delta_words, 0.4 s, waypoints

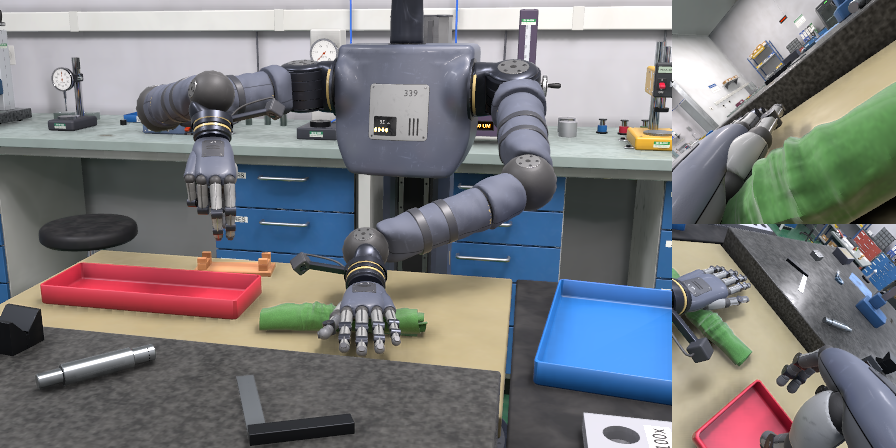R -174 307 1156, 0 100 0, 12 0 -99, 50, tips 15 14 124, 23 79 125, 6 80 125, -10 40 66, -21 39 60. L 22 468 977, -2 87 -49, 3 49 87, 29, tips 55 -104 75, 27 -143 97, 5 -153 102, -18 -144 98, -40 -122 85. Base. Camera 1238, 0 26 97, 100 1 0

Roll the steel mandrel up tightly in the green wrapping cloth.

R down 1 near 1 tipaway 0t500500500i500500500m500500500r500500500l501500499 L left 7 down 4 near 40 tipnear 1t501500499i500500500m500500500r500500500l500500500 B500500500
